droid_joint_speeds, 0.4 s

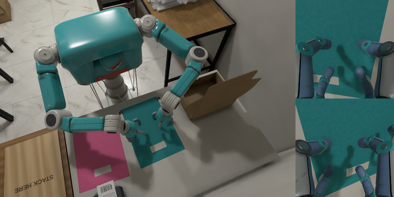R joints 69 22 -47 82 75 -84 18, 505 12 56, 1 43 -90, 71 64 31, 59, tips 0 -36 123, 37 0 123, 0 37 123, -37 0 123. L joints 74 46 -63 92 87 -85 13, 502 155 42, 0 -16 -99, -70 71 -11, 60, tips 0 37 123, 37 0 123, 0 -37 123, -37 0 123. Torso joints 355. Base. Camera 811 -25 944, -46 16 -88, 39 92 -3

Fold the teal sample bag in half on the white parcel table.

[-0.12, -0.02, -0.06, -0.02, -0.07, 0.10, -0.07, 0.53, 0.000, 0.000, 0.000, 0.000, 0.000, 0.000, 0.000, 0.000, 0.000, 0.000, 0.000, 0.000, -0.08, -0.01, -0.10, 0.00, -0.07, 0.13, 0.01, 0.52, 0.000, 0.000, 0.000, 0.000, 0.000, 0.000, 0.000, 0.000, 0.000, 0.000, 0.000, 0.000, 0.002, 0.001, 0.000, 0.002]
